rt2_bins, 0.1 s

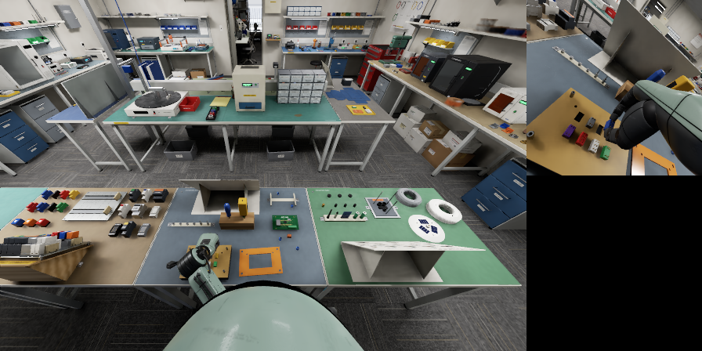R 442 253 93, 1 -1 -100, 100 0 1, 8, tips 20 37 148, 22 73 149, 8 54 76, -14 51 67. Base. Head 0 45. Camera 111 1 933, 71 0 -71, 0 -100 0

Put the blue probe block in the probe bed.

0 128 129 123 127 128 127 255 128 128 128 128 128 128 128 128 128 128 128 128 128 128 128 128 128
